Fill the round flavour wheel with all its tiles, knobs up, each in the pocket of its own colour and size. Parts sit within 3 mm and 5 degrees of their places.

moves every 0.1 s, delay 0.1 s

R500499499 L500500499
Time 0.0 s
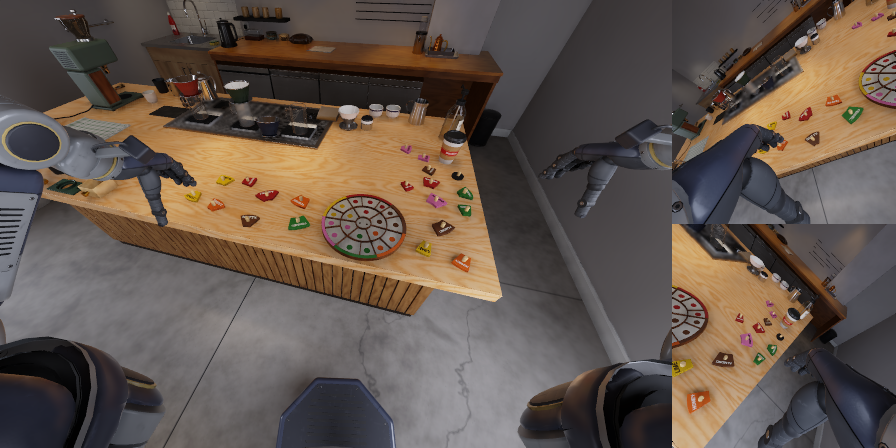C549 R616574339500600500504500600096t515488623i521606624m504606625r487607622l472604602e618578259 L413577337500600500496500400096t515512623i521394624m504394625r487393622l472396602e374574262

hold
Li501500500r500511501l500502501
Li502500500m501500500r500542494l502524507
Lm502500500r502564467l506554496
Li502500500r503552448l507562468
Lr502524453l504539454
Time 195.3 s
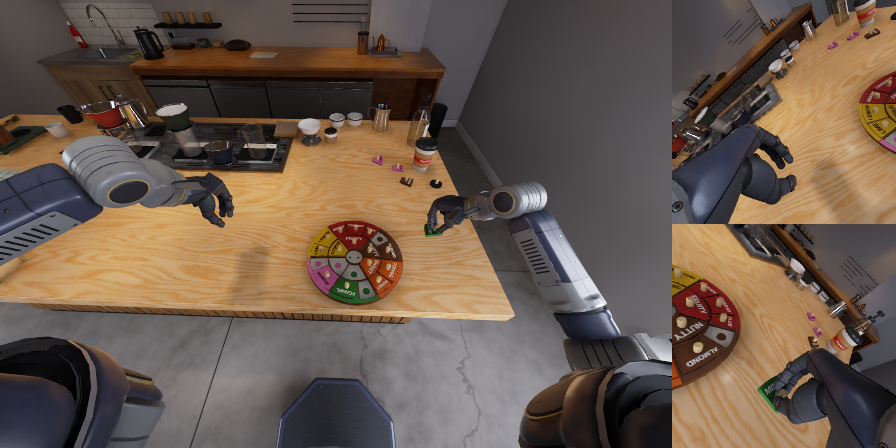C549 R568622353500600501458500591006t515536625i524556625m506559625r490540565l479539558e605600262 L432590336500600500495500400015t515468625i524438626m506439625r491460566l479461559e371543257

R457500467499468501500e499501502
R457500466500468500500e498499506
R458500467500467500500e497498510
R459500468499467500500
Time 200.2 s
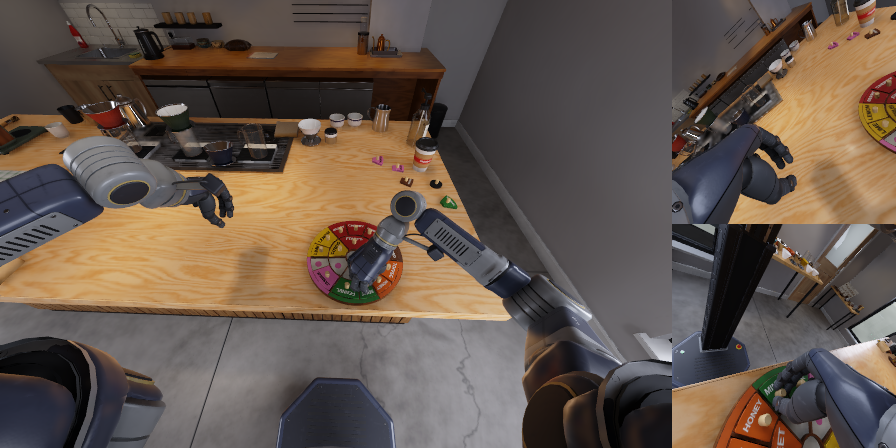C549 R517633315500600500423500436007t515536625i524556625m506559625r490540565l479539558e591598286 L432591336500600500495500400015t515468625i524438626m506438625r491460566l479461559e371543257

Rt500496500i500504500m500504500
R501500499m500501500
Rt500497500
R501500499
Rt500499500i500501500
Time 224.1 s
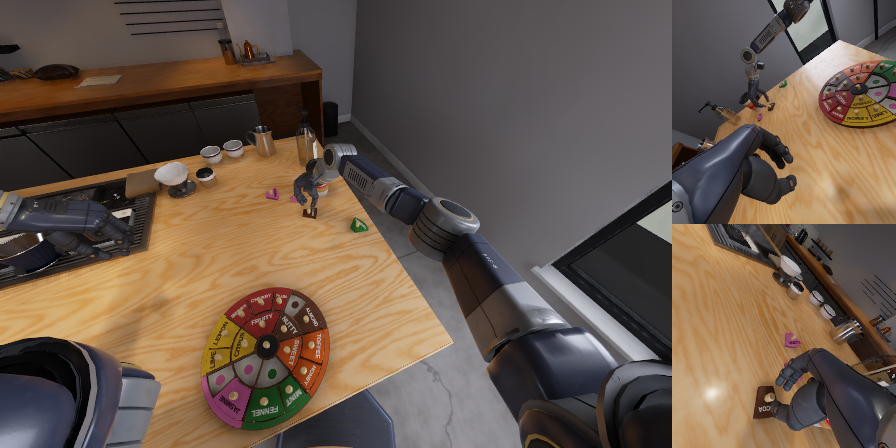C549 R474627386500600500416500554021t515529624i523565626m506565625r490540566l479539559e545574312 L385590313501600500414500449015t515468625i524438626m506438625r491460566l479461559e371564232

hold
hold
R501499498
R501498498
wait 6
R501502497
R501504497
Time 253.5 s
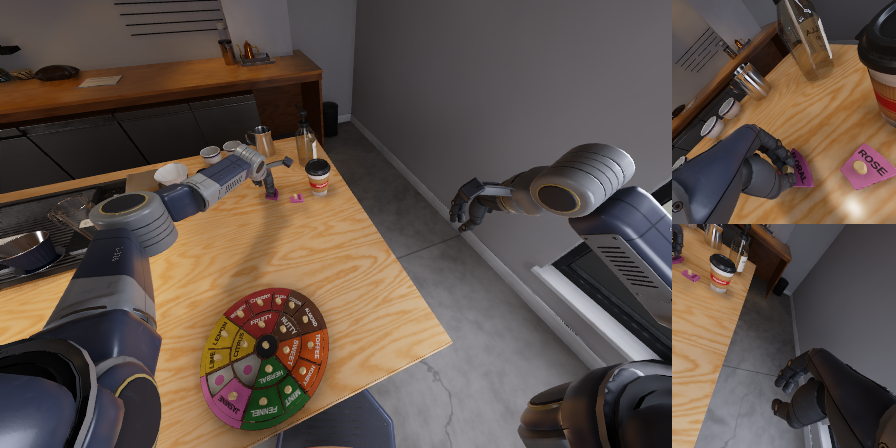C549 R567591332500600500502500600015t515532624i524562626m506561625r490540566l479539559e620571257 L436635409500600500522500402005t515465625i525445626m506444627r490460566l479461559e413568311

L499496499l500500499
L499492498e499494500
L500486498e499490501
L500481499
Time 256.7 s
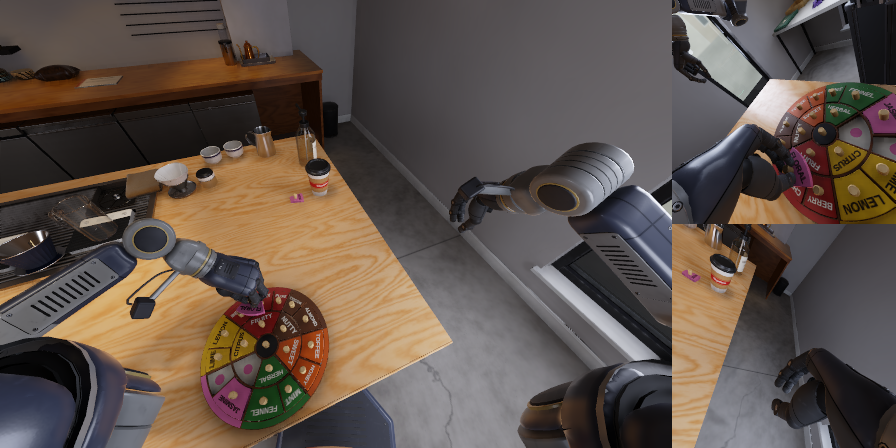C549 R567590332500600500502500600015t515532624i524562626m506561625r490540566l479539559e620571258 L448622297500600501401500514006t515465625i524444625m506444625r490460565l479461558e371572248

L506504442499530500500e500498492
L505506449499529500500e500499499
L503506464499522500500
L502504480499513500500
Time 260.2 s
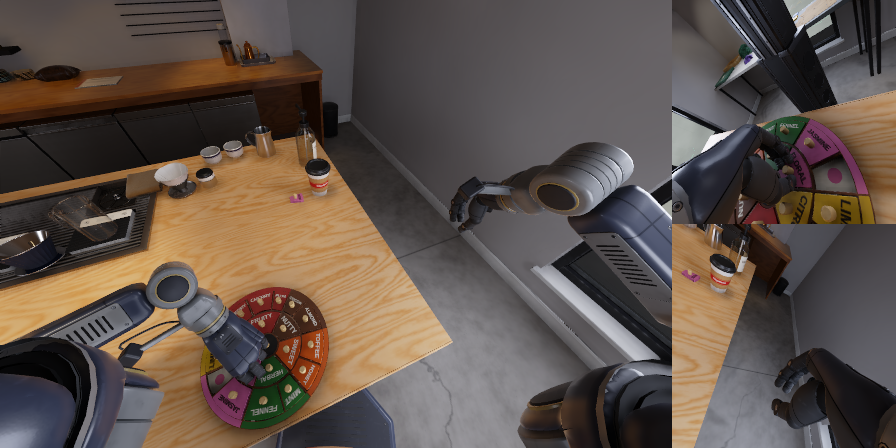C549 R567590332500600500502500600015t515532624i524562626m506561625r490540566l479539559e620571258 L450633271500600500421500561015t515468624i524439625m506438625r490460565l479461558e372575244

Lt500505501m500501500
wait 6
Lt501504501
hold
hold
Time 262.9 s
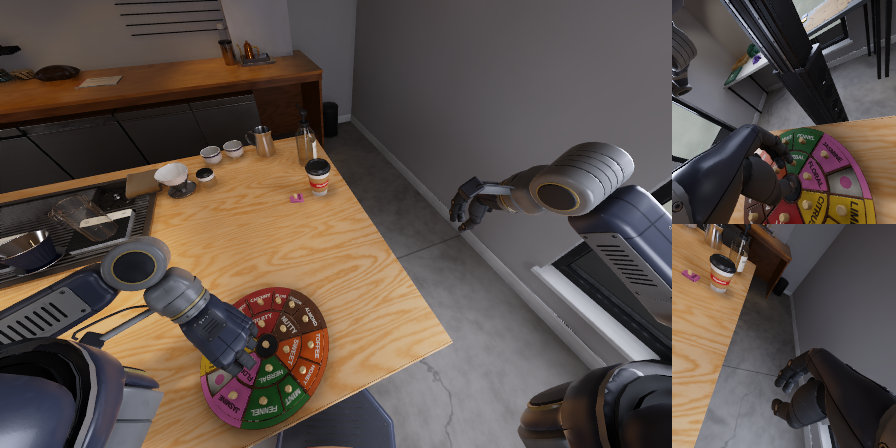C549 R567590332500600500502500600015t515532624i524562626m506561625r490540566l479539559e620571258 L449613272500600500417500555016t515469624i524439625m506438625r490460566l478461559e370567242

L494460523500468500500e500477480
L492461530500467500500e500477486
L490471536500466500500e502477491
L489482542500466500500e501478496
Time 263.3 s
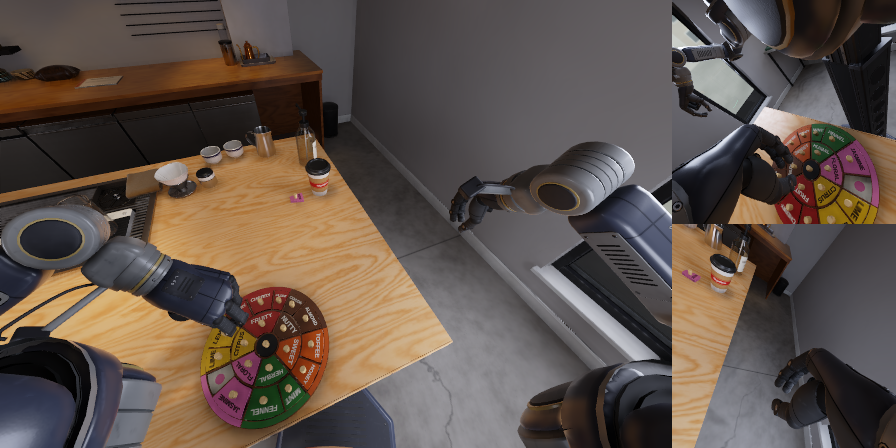C549 R567590332500600500502500600015t515532624i524562626m506561625r490540566l479539559e620571259 L447595282500600500401500512014t515468624i524439625m506438625r490460566l478461559e370557234

L488491546500466500500e500481502
L487497548500467500500e500479507
L486500549501467500500e501477510
L486500548501467500500e502474513
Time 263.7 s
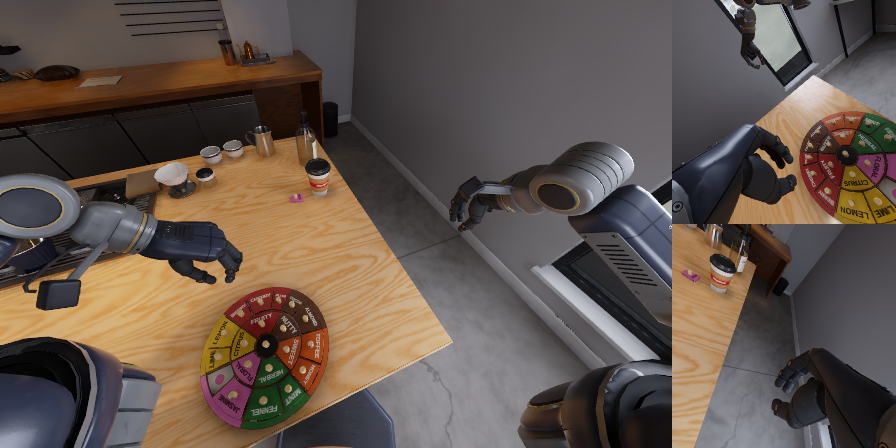C549 R567590332500600500502500600015t515532624i524562626m506561625r490540566l479539559e620571258 L442590302500600499408499461014t515468624i524439625m506438625r490460566l478461559e370547234

L488499546501467500500e502477518
L489499543501467500500e501488523
L490500538501466500500e500499526
L491500533501466501500e500499527
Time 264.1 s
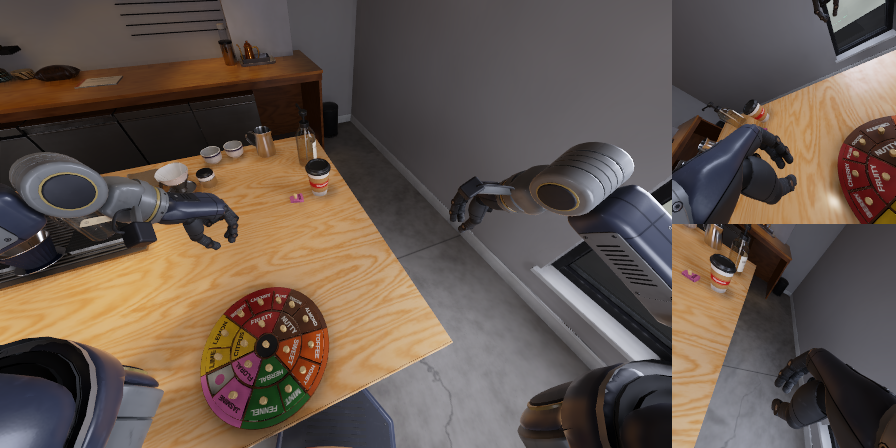C549 R567590332500600500502500600015t515532624i524562626m506561625r490540566l479539559e620571258 L436590323500600499438499422014t515468624i524439625m506438625r490460566l478461559e371539242

L493500525501467501500e501500527
L495499519501469500500e501505527
L497499512501478500500e502505522
L498499506501487501500
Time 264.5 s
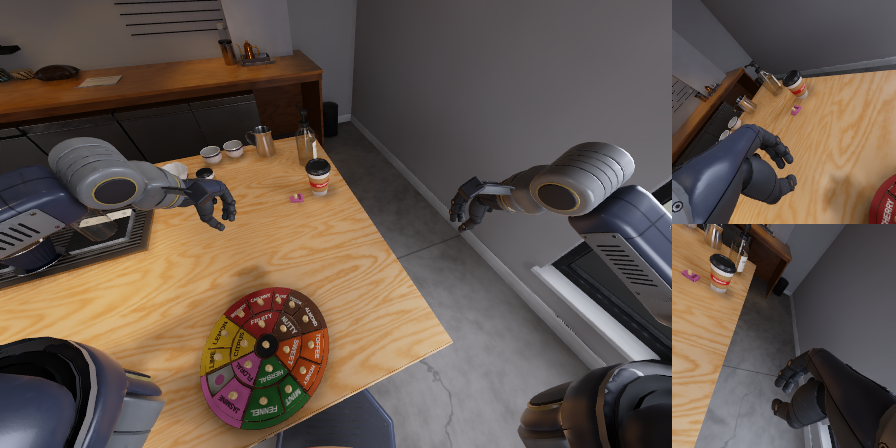C549 R567590332500600500502500600015t515532624i524562626m506561625r490540566l479539559e620571258 L433590335501600499483500401014t515468624i524439625m506438625r490460566l478461559e371540254

L499499501501494501500
hold
hold
hold
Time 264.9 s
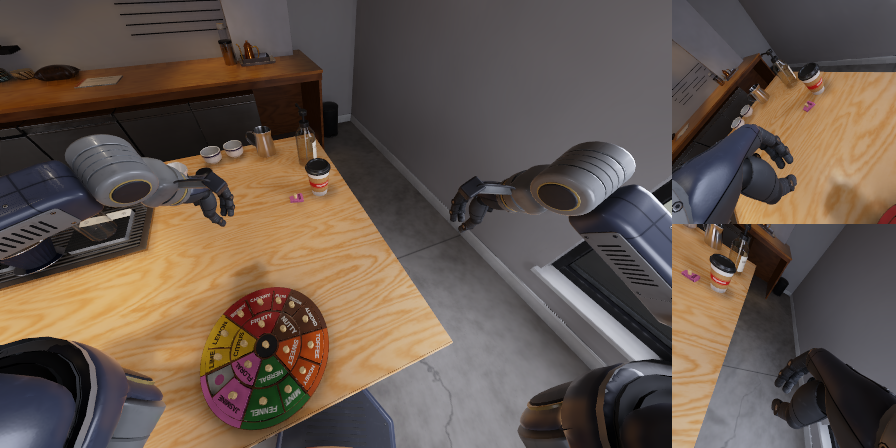C549 R567590332500600500502500600015t515532624i524562626m506561625r490540566l479539559e620571258 L433590337500600500495500400014t515468624i524439625m506438625r490460566l478461559e372539257

hold
hold
L501500499
L501501499
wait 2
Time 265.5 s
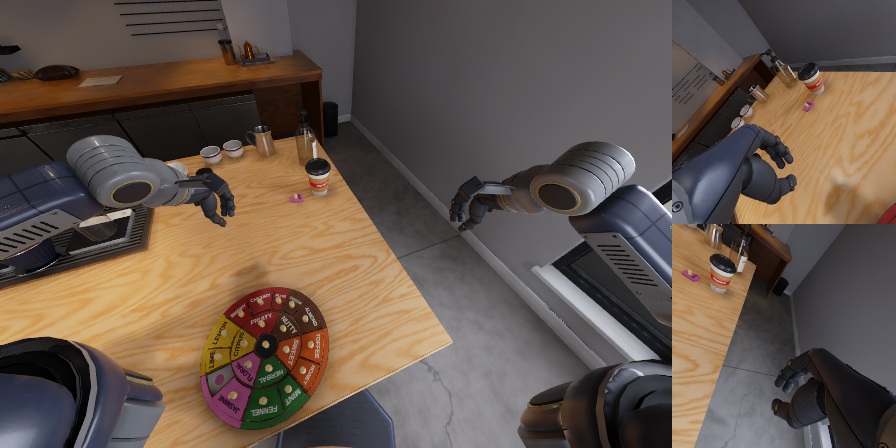C549 R567590332500600500502500600015t515532624i524562626m506561625r490540566l479539559e620571258 L433590337500600500495500400014t515468624i524439625m506438625r490460566l478461559e372539257

hold
Le499505502
Le498516505
Le498523507
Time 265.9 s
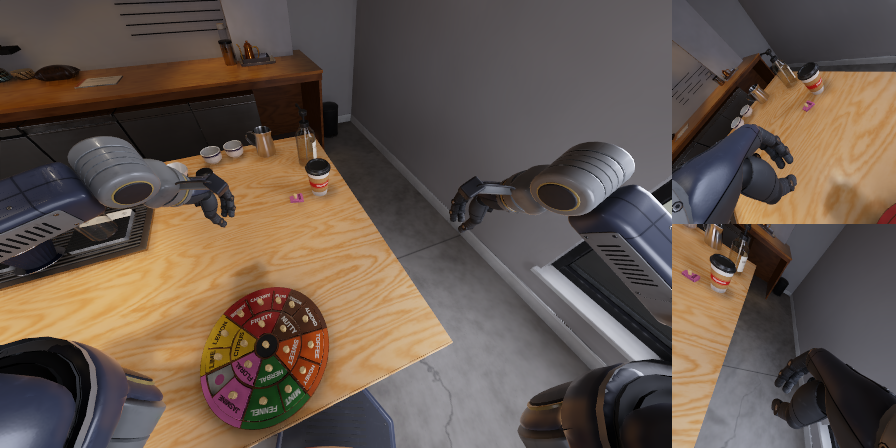C549 R567590332500600500502500600015t515532624i524562626m506561625r490540566l479539559e620571258 L433591337500600500495500400014t515468624i524439625m506438625r490460566l478461559e372540258

Le499519506
hold
hold
B500501499
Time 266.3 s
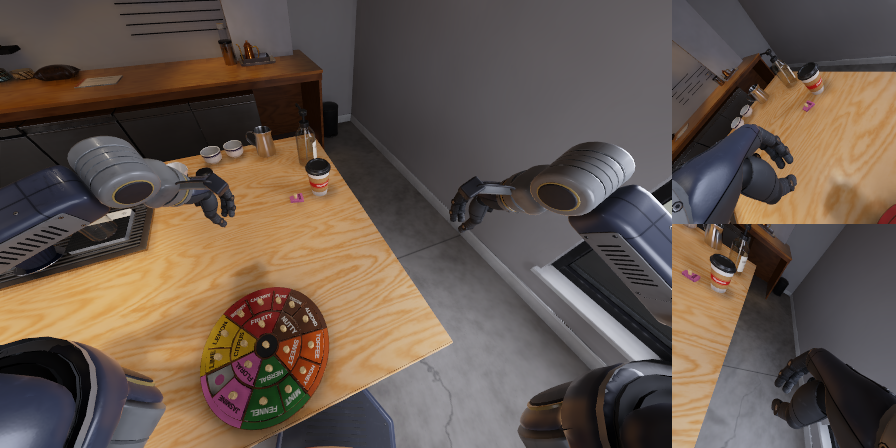C549 R567590332500600500502500600015t515532624i524562626m506561625r490540566l479539559e620571258 L433591337500600500495500400014t515468624i524439625m506438625r490460566l478461559e371547259

B496506491
B489515477
B481526461
L495498495500500499500 B475536449
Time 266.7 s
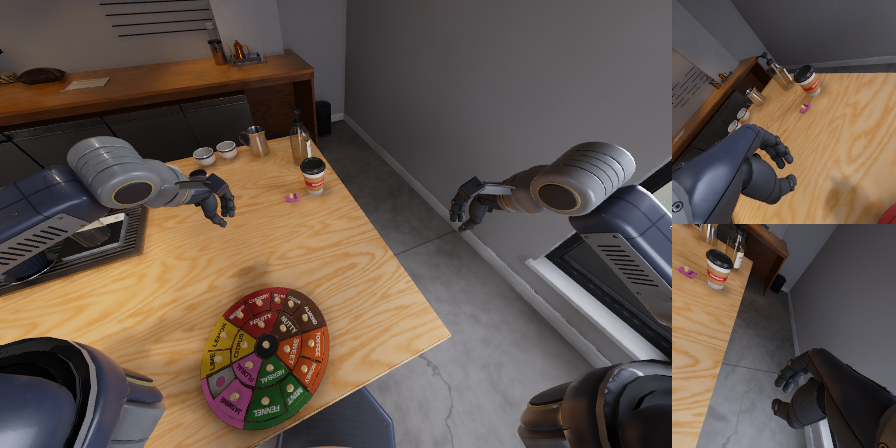C550 R566591331500600499502501600015t515532624i524562626m506561625r490540566l479539559e619571259 L432591336499600500495500400014t515468624i524439625m506438625r490460566l478461559e370547257

B471543440
L496500497 B469547434
B469547432
B471545436
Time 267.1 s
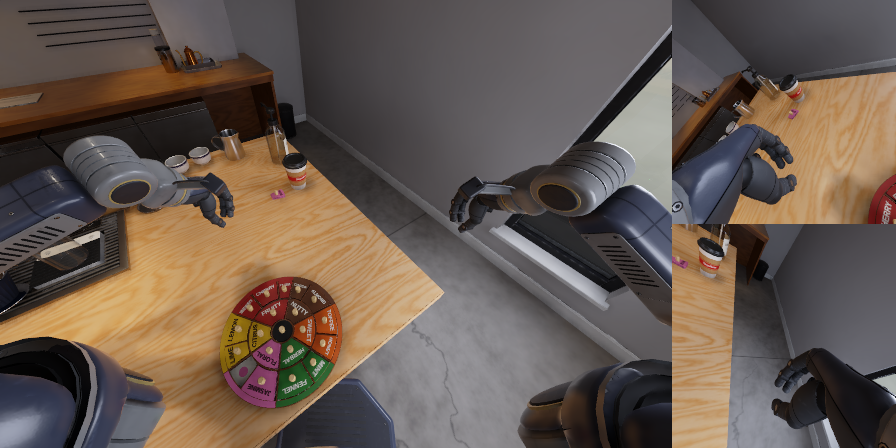C549 R566590332500600500502500600015t515532624i524562626m506561625r490540566l479539559e622571264 L433590337500600500495500400014t515468624i524439625m506438625r490460566l478461559e372548258

B474539443
B479531454
B485522468
B492511484
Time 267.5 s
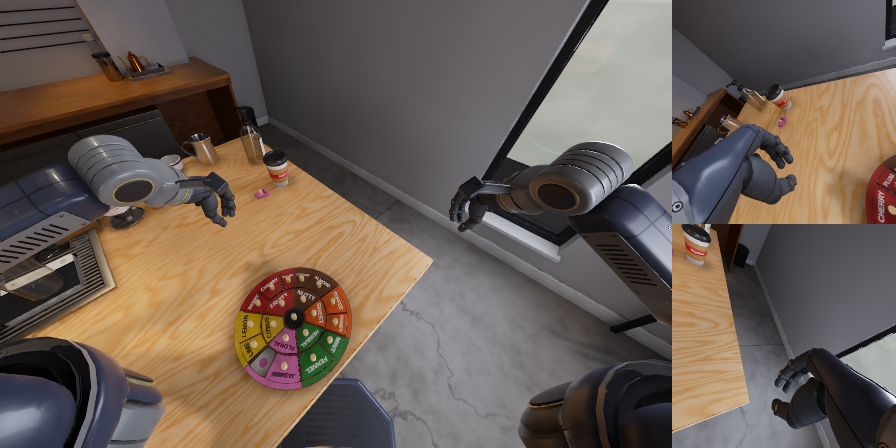C549 R567590332501600500502500600015t515532624i524562626m506561625r490540566l479539559e622571261 L433591337501600500495500400014t515468624i524439625m506438625r490460566l478461559e373547260

hold
hold
hold
hold
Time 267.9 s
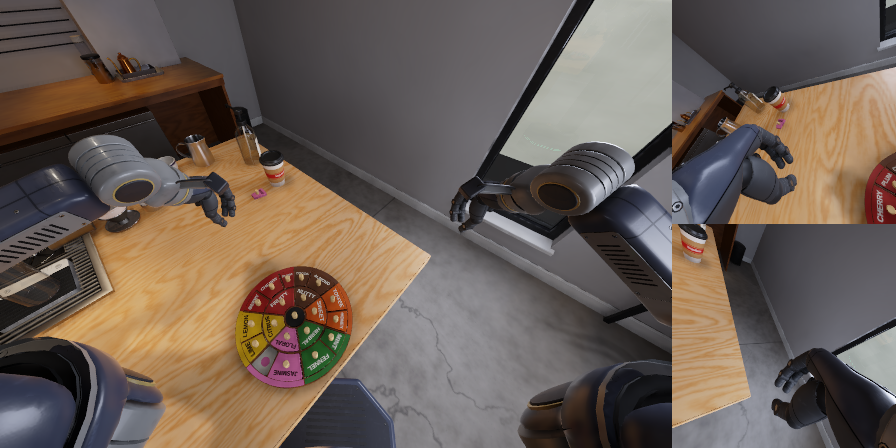C549 R567590332500600500502500600015t515532624i524562626m506561625r490540566l479539559e620571258 L433590337500600500494500400014t515468624i524439625m506438625r490460566l478461559e371547259

R497497496501500500500
hold
hold
R501501500
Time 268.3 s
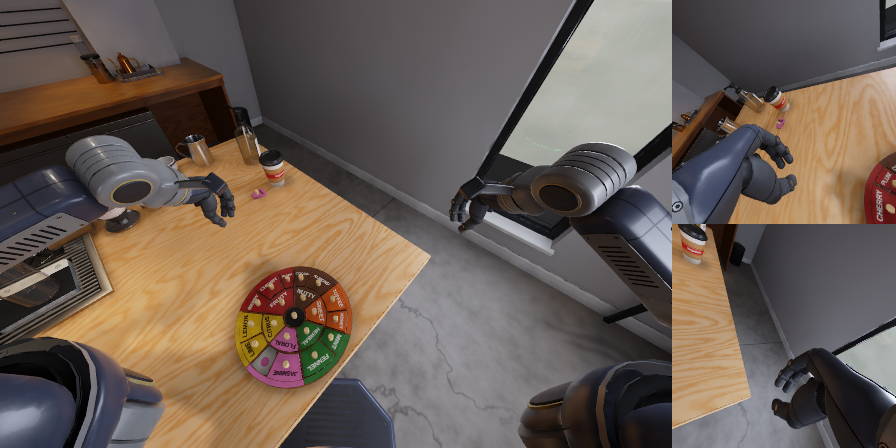C549 R567590332500600500502500600015t515532624i524562626m506561625r490540566l479539559e621571258 L433590337500600500495500400014t515468624i524439625m506438625r490460566l478461559e371547259

hold
hold
hold
hold
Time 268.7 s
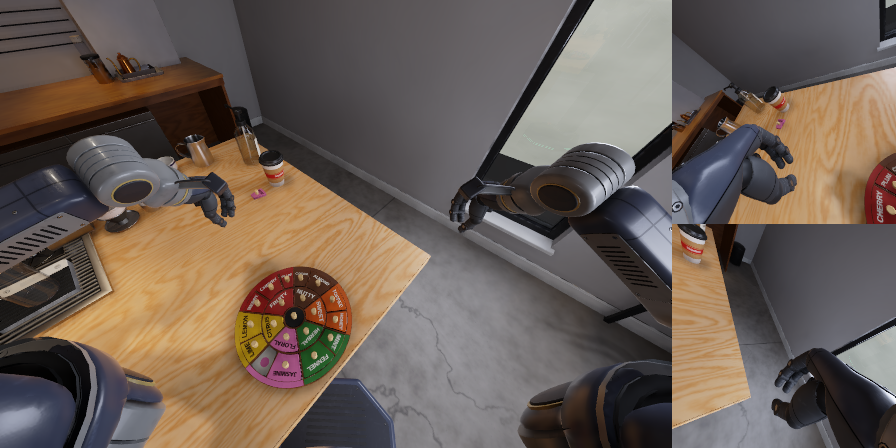C549 R567590332500600500502500600015t515532624i524562626m506561625r490540566l479539559e620571258 L433590337500600500495500400014t515468624i524439625m506438625r490460566l478461559e371547259

hold
hold
R500499499
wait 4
R501500499
hold
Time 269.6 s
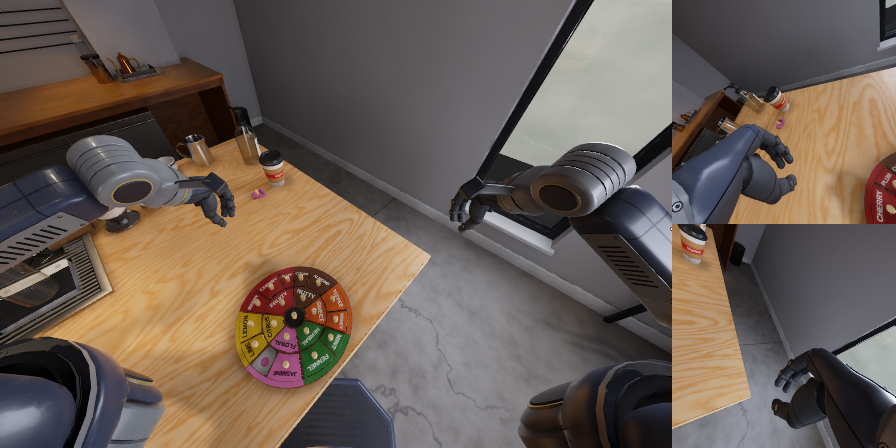C549 R567590332500600500502500600015t515532624i524562626m506561625r490540566l479539559e620571258 L433590337500600500495500400014t515468624i524439625m506438625r490460566l478461559e371547259

hold
L500500500t500501500i500499500
L499501506t500503500i500496500m500497500
L497504515
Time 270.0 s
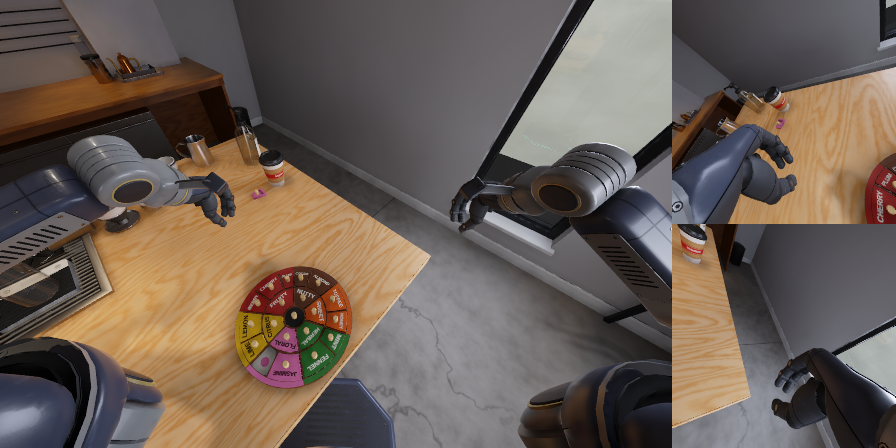C549 R567590332500600500502500600015t515532624i524562626m506561625r490540566l479539559e620572258 L433591337500600500495500400015t515468624i524438625m506438625r490460566l478461559e371547259

L495509531
L493514544e508509530
L492520549e509510530
L492525549e512514532
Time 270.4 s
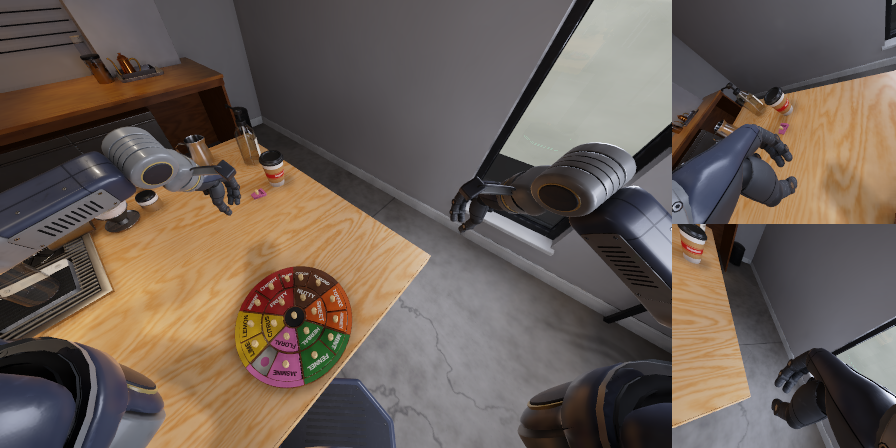C549 R567590332500600500502500600015t515532624i524562626m506561625r490540566l479539559e620571258 L430596353501600499495499400021t515471624i524435625m506435625r490460566l478461559e373550268

R500499498 L492529548e513516532
L491532548501499500500
L491534548
L492534549
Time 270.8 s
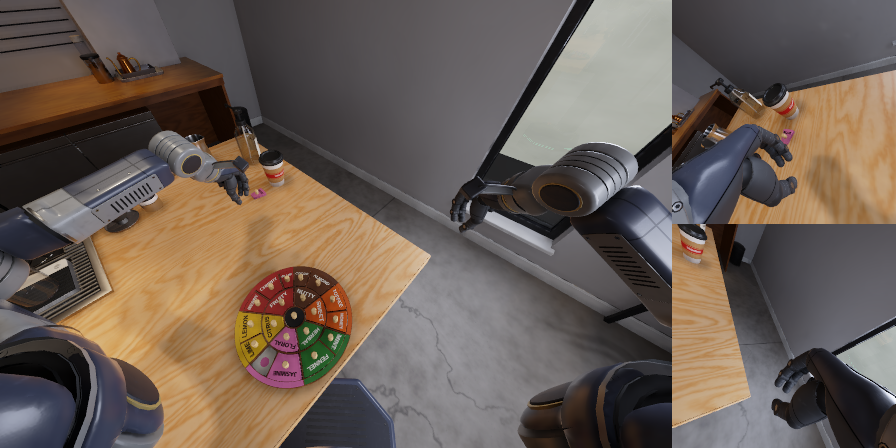C549 R567590332500600500502500600015t515532624i524562626m506561625r490540566l479539559e620571257 L427609375501600499495499400021t515471624i524435625m506435625r490460566l478461559e379557282

L492531550e527516533
L492527549
L492520547501499501500
L493516544
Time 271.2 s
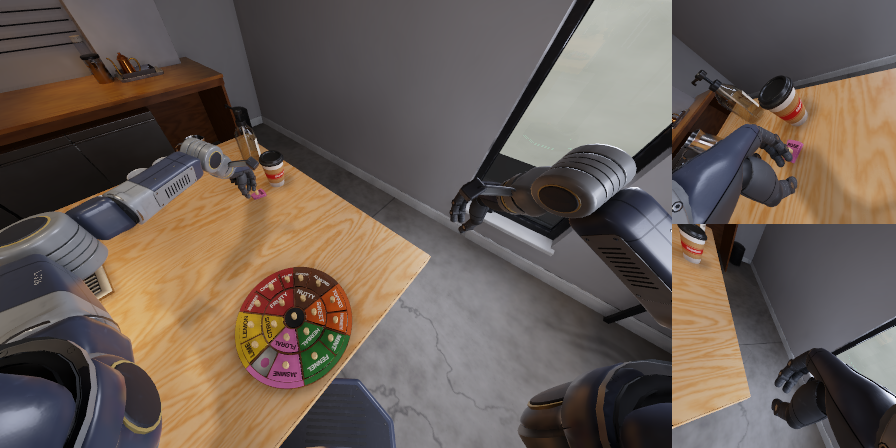C549 R567591332500600500502500600015t515532624i524562626m506561625r490540566l479539559e620572257 L423623397500600499495499400021t515471624i524435625m506435625r490460566l478461559e391565296

L495510533
L497506519
L498501509
hold
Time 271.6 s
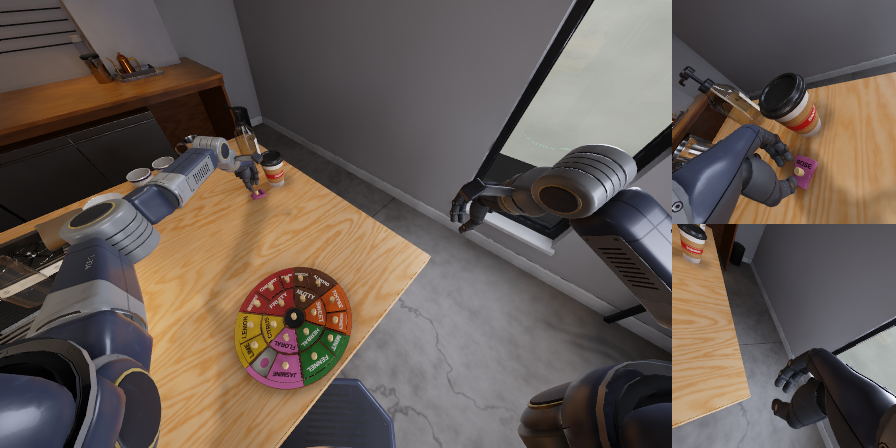C549 R567591331500600500502500600015t515532624i524562626m506561625r490540566l479539559e620572257 L421627410500600499496499400021t515471624i524435625m506435625r490460566l478461559e405569306

hold
hold
hold
hold
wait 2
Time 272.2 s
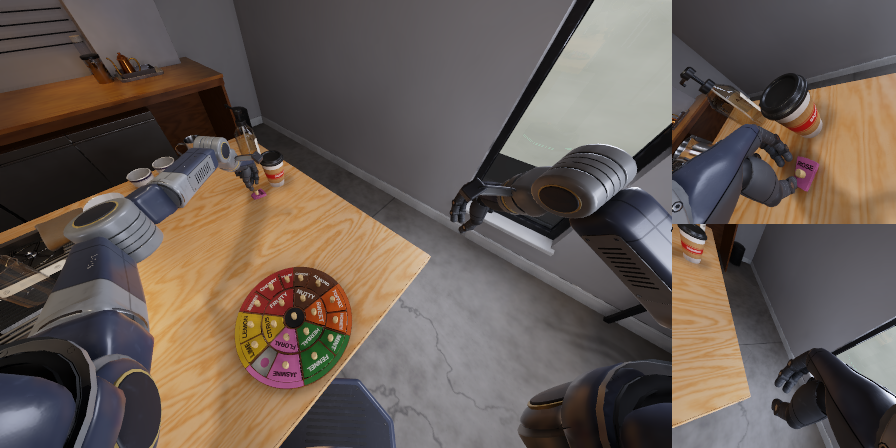C549 R567590332500600500502500600015t515532624i524562626m506561625r490540566l479539559e620572257 L421627410500600500496500400021t515471624i524435625m506435625r490460566l478461559e406569307

L500498498
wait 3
L500499499
hold
hold
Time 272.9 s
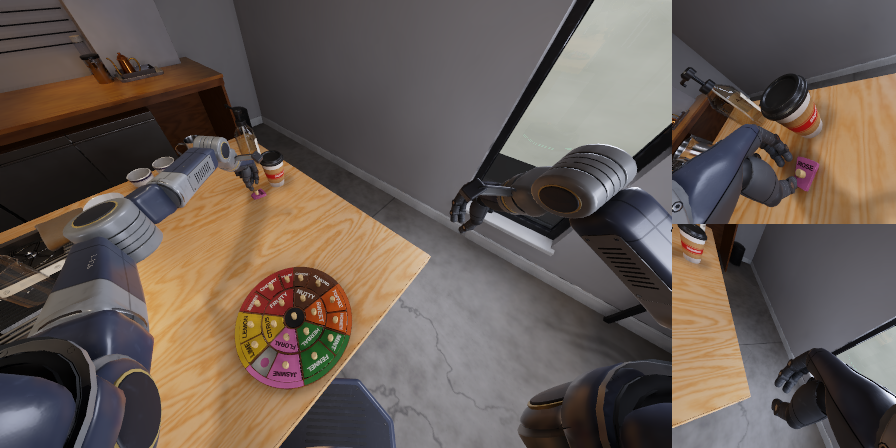C549 R567590332500600500502500600015t515532624i524562626m506561625r490540566l479539559e620572257 L421627410500600500496500400021t515471624i524435625m506435625r490460566l478461559e406569307

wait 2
L501500498
L503502498
L503505497
L503508497
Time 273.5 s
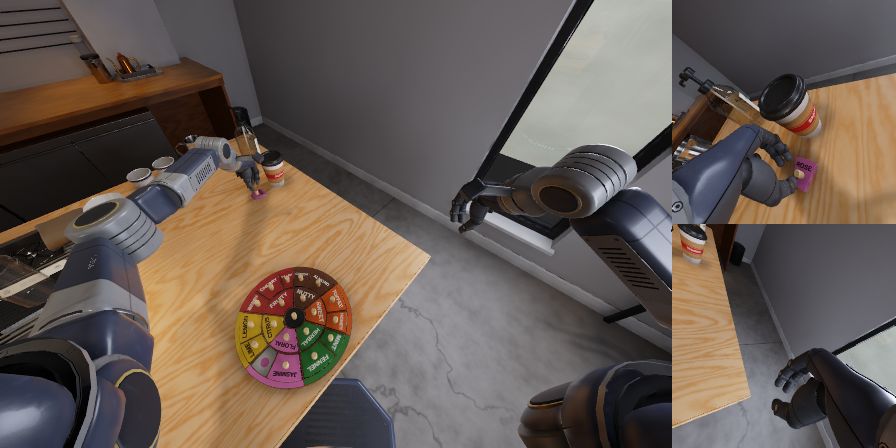C549 R567590332500600500502500600015t515532624i524562626m506561625r490540566l479539559e620572257 L422628410500600500496500400021t515471624i524435625m506435625r490460566l478461559e406569307

L501510498
L501511499
L500509499
L500506498
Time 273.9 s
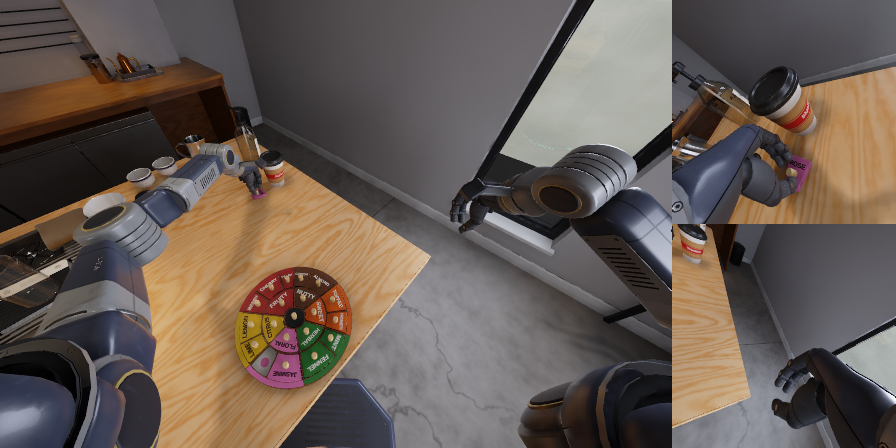C549 R567590332500600500502500600015t515532624i524562626m506561625r490540566l479539559e620572257 L423633410500600500496500400021t515471624i524435625m506435625r490460566l478461559e407571307

L500503498
L500501498
hold
hold
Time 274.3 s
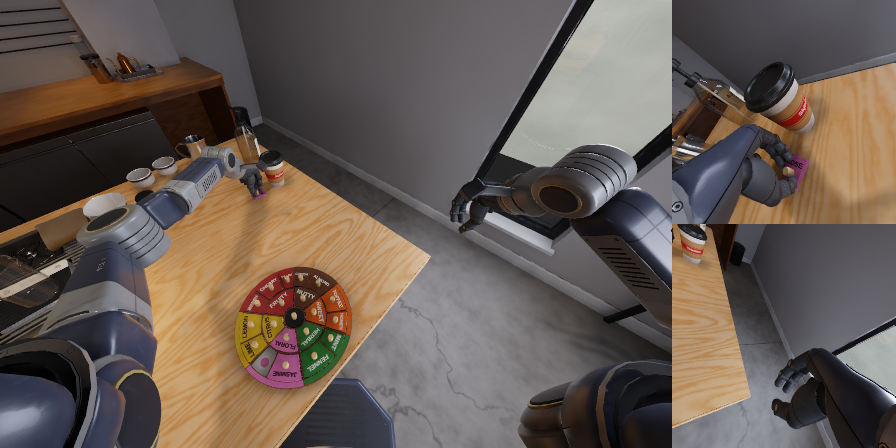C549 R567590332500600500502500600015t515532624i524562626m506561625r490540566l479539559e620572257 L423634410500600500496500400021t515471624i524435625m506435625r490460566l478461559e408572307

Lt500495500i500504500m500504500
Lt500494500i500505500m500505500
Li500505500m500505500
Lt500495500i500505500m500505500
Lt500496500i500505500m500505500
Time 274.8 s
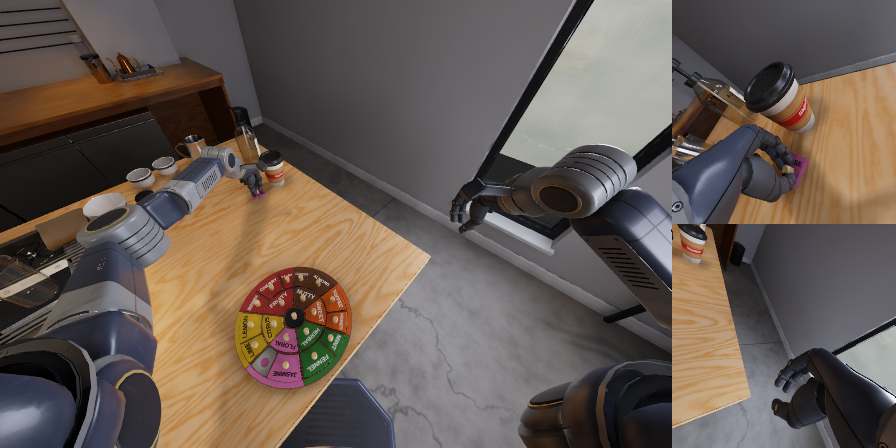C549 R567590332500600500502500600015t515532624i524562626m506561625r490540566l479539559e620572257 L423634410500600500496500400010t515465624i524440625m506440625r490460566l478461559e407573307

Lt500496500i500505500m500505500
Lt499501500i500506500m500500499
Lt500498499i500501499m500501499
Lm500501499r500500499l501500499
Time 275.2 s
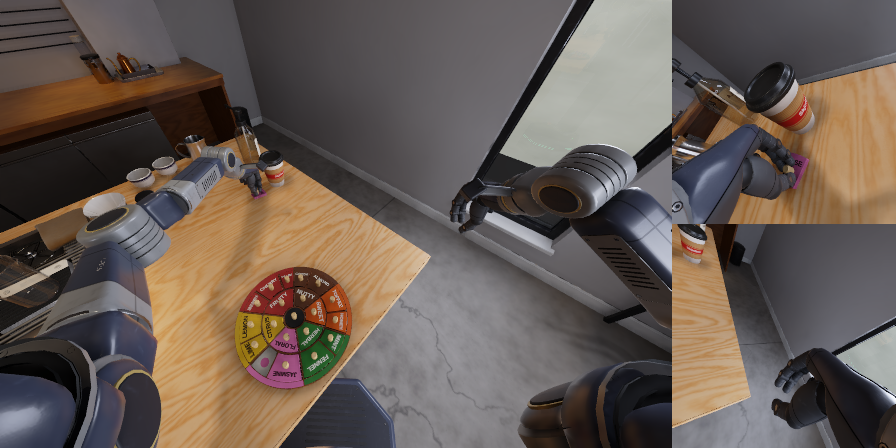C549 R567590332500600500502500600015t515532624i524562626m506561625r490540566l479539559e620572257 L423634410500600500496500400006t515465625i524445626m506442626r490460566l478461559e407572307

L499497499i499498499
L499493499
L500486498e498491502
L500480498e497489501
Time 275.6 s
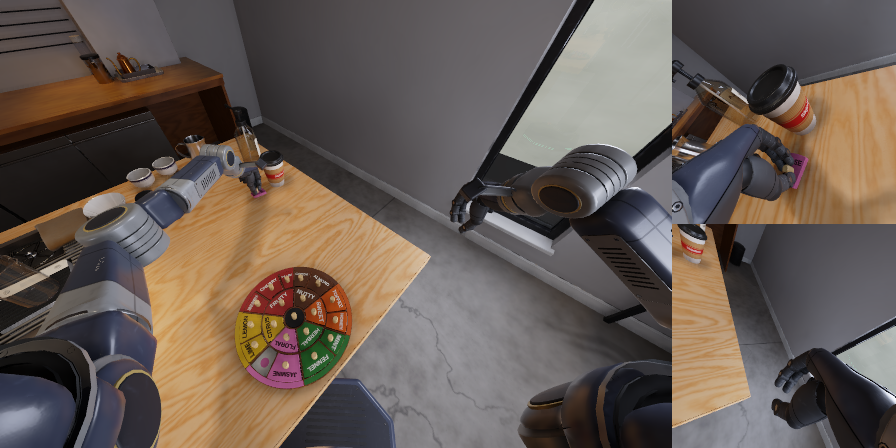C549 R567590332500600500502500600015t515532624i524562626m506561625r490540566l479539559e620572257 L423632410500600500496500400007t516464624i523443625m506442626r490460565l479461559e407572307

L500478498e498489502
L501480498
L500485498
L500490499
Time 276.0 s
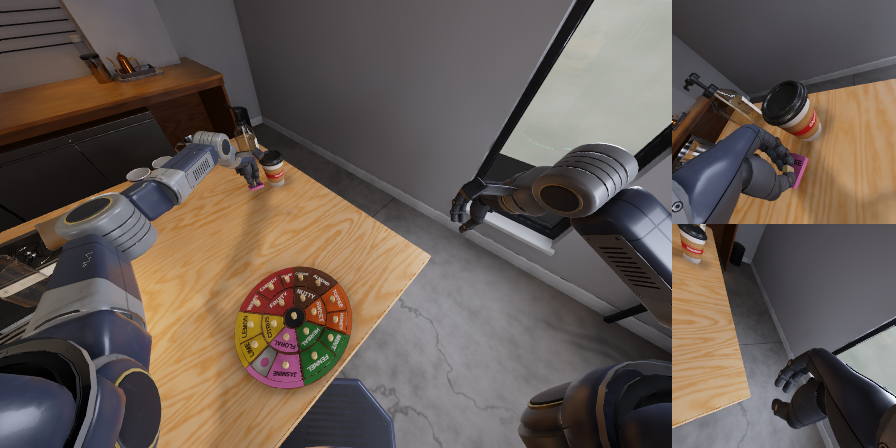C549 R567590332500600500502500600015t515532624i524562626m506561625r490540566l479539559e620571257 L423623410500600500496500400007t516464624i523443625m506442626r490460565l479461559e405567307

hold
hold
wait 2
L499499498
hold
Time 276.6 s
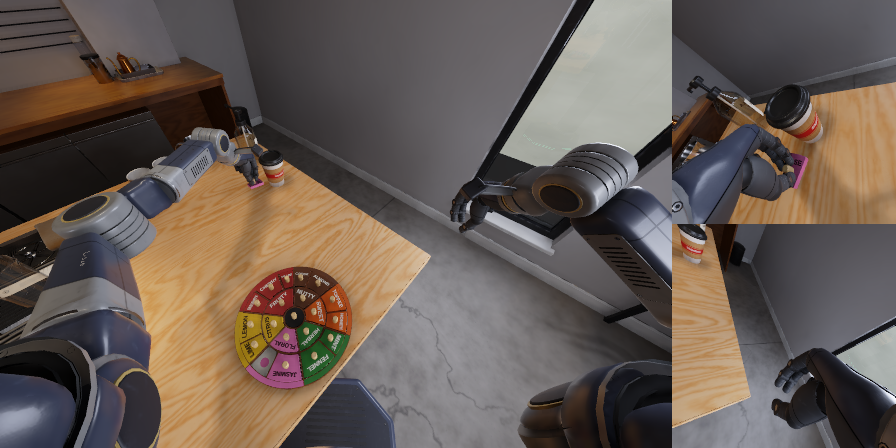C549 R567590332500600500502500600015t515532624i524562626m506561625r490540566l479539559e620571257 L423622410500600500496500400007t516464624i523443625m506442626r490460565l479461559e405566307

hold
L500500498
hold
hold
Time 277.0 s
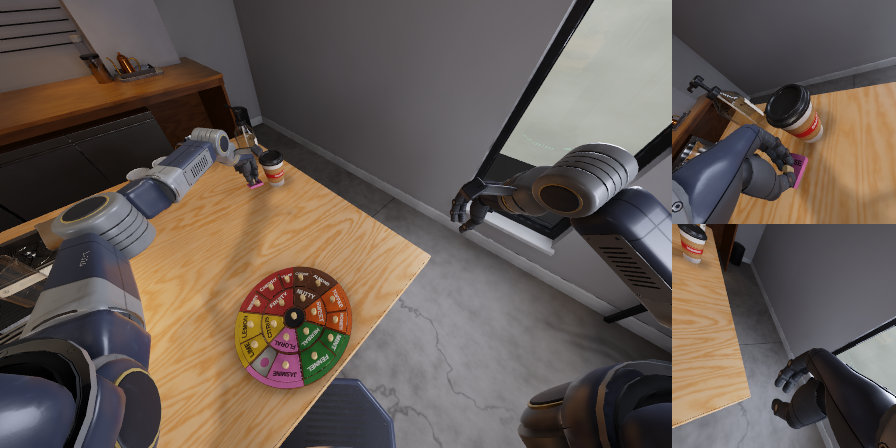C549 R567590332500600500502500600015t515532624i524562626m506561625r490540566l479539559e620571257 L423622410500600500496500400007t516464624i523443625m506442626r490460565l479461559e405566307

L502498491501505500500
L505497481500511500500
L508497466500520500500
L512499452500528500500e468511470
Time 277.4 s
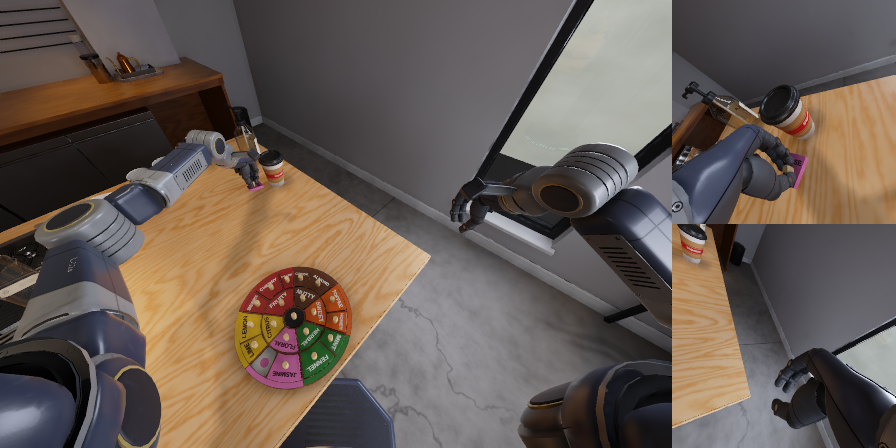C549 R567590331500600500502500600015t515532624i524562626m506561625r490540566l479539559e620571257 L424621404499600500484500401007t516464624i523442625m506442626r490460565l479461559e400567304

L514499446500532499500e471512469
L514499446500533499500e478514472
L515500447499533499500e484514475
L515500447499533500500e488512479
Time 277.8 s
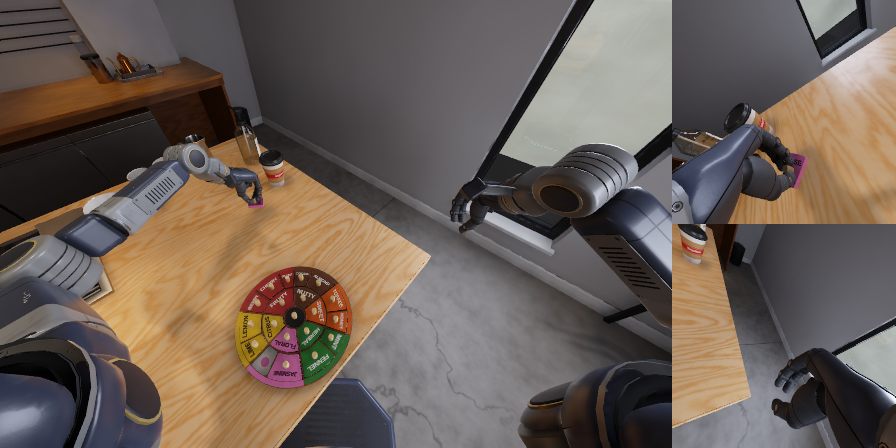C549 R567590332500600500502500600015t515532624i524562626m506561625r490540566l479539559e620572257 L430621382500600501440501420007t516464624i523442625m506442626r490460565l479461559e387572290

L515499446499533500500e490511480
L515500445499532499500e492510482
L515499446499532499500e494508485
L515500446499533500500e496506488
